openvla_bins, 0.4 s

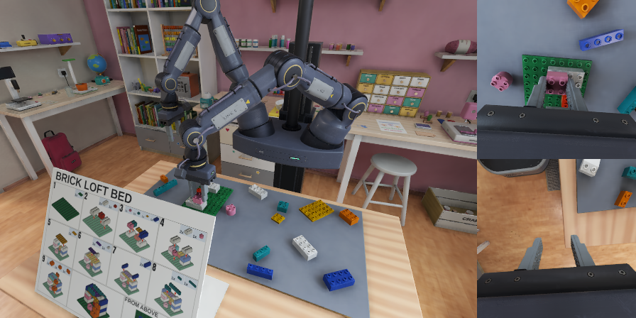R -272 -98 1001, 1 86 52, -40 48 -79, 45. L -129 121 767, 0 86 51, -92 -20 34, 30. Base. Camera 557, 0 -86 -51

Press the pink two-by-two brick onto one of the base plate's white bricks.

128 128 128 128 128 128 105 128 132 130 128 128 128 1 128 128 128
